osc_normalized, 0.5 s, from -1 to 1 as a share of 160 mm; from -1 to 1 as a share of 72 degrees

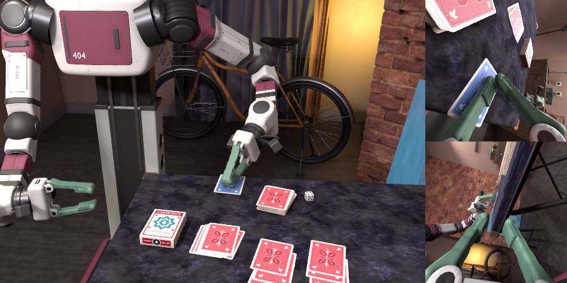R 386 48 8, -18 98 0, 0 0 -100, 26. L 301 357 17, 75 -39 -54, 48 -25 84, 0. Camera 1128 398 481, -91 -9 -40, -9 100 0

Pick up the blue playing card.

[0.000, 0.002, 0.000, 0.000, 0.000, 0.000, 0.48, 0.106, -0.260, 0.002, 0.001, -0.003, -0.167, 0.90]
